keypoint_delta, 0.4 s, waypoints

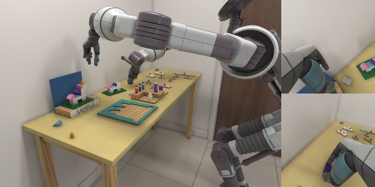R -83 415 1420, -36 92 14, 40 1 92, 13, tips 22 35 153, 23 82 154, 8 56 78. L -292 206 1128, -1 100 -1, 77 0 -64, 26, tips 21 -26 153, 22 -90 155, 9 -54 93. Base. Camera 461, 0 34 94, 100 1 0

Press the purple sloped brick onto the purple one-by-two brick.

R499528486508501517498500492t501508498i501491498m500499501 L501500500499499501499499501t500500500i499500500m500500500 B500500500
